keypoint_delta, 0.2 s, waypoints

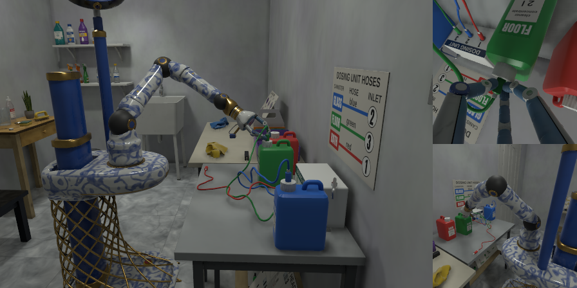R 205 319 1240, 73 53 -43, 53 -4 85, 5, tips 0 -22 143, 3 2 146, -6 2 147. Base. Camera 529, 0 27 96, 100 2 0

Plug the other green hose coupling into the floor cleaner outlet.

R501497501478502464523499535t500532480i460477449m543476447 B500500500
